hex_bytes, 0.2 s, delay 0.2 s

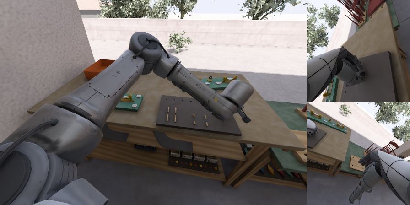R 611 227 82, 0 100 0, 49 0 87, 104, tips 9 -10 133, 25 112 135, 7 113 135, -11 113 131. L 354 437 443, -16 94 31, -89 0 -45, 20, tips 16 -33 135, 26 -68 135, 7 -68 136, -11 -44 71. Base. Head 29 39. Camera 481, 0 63 78, 100 0 0

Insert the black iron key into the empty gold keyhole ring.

8008008008008008000008008008008008008008008008008008008007FF7F9811800800800CF0800800800800800800800800800800800800800800800800800
